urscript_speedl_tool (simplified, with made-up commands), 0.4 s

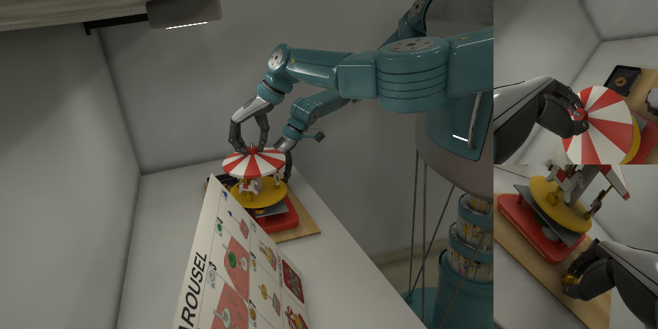R 36 503 894, 0 100 0, -96 0 -29, 20, tips 15 28 125, 24 63 126, 7 63 126. L -28 325 758, 0 100 0, 99 0 -13, 23, tips 15 -27 124, 24 -65 125, 7 -65 125. Base. Camera 1338, -6 44 90, 99 13 0

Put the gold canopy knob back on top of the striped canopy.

right: speedl(in_tool([0.000, 0.000, 0.000, 0.00, 0.00, 0.00]), a=5)
right: rq_move(243)
right: set_thumb([0.000, 0.012, -0.005])
right: set_index([0.000, -0.009, -0.004])
right: set_middle([0.000, -0.005, -0.004])
left: speedl(in_tool([0.000, 0.000, 0.000, 0.00, 0.00, 0.00]), a=5)
left: rq_move(86)
left: set_thumb([0.001, 0.056, 0.000])
left: set_index([-0.002, -0.057, 0.000])
left: set_middle([0.000, -0.053, 0.000])
set_base([0.000, 0.000, 0.000])
